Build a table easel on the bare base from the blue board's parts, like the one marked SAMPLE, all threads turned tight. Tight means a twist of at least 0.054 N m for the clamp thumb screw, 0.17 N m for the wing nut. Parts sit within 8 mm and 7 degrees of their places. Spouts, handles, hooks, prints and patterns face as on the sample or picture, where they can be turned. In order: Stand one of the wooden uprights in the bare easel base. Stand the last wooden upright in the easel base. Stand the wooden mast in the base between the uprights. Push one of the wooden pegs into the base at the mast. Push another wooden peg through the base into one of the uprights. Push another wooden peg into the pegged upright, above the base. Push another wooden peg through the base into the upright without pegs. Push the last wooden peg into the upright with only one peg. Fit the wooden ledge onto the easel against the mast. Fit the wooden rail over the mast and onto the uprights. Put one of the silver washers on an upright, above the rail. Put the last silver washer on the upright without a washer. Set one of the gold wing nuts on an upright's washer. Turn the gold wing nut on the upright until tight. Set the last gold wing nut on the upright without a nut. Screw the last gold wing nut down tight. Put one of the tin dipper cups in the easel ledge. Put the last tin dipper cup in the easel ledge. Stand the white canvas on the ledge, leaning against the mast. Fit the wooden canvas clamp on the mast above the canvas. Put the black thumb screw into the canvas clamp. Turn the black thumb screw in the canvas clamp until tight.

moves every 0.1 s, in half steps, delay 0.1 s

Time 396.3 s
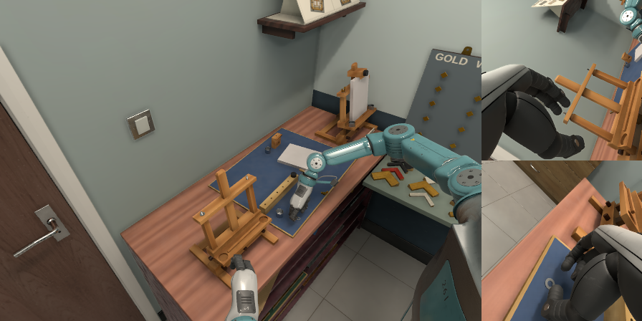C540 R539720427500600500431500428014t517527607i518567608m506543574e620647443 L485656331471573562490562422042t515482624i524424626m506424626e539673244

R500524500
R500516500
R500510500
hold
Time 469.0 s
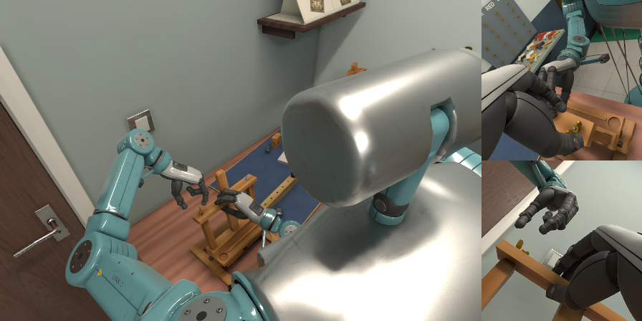C540 R471662394417537542469407521008t514534624i521557625m504557624e590666356 L455648383505599485402502480022t515480625i515427626m506457574e426617321

Ri499485493
Rt498524490i497489495m498488494
Rt499510497i497496499m499496498
Rt499500500i499501500m499500500
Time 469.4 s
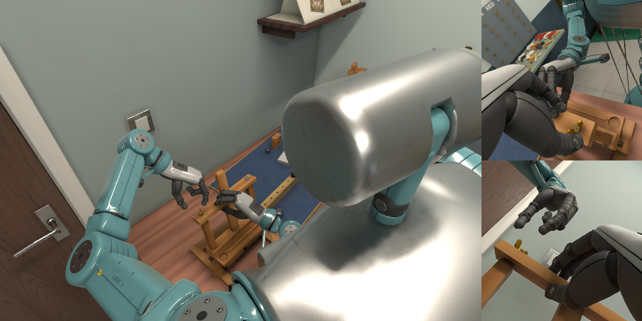C540 R471662394417537542470407522008t515533624i525556625m508557625e589666356 L455648383505599485402502480022t515480625i515427626m506457574e426617320

Rt500499500i499501500m500501500
Rt500498500i500502500m500502500
Rt500498500i500502500m500502500
Rt500496500i500505500m500505500
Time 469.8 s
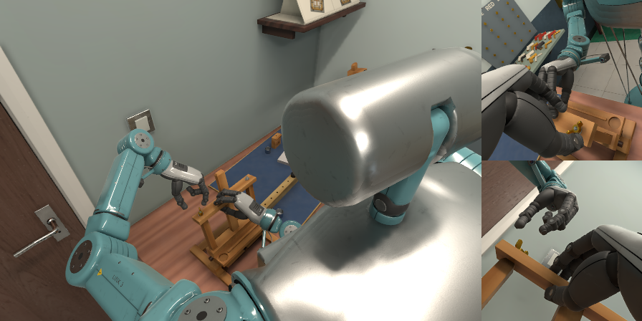C540 R471662394417537542469407521013t515531625i524559625m507559625e590666356 L455648383505599485402502480022t515480625i515427626m506457574e426617320

Rt500495500i500509500m500509500
Ri500507500m500507500
Ri499504500
hold
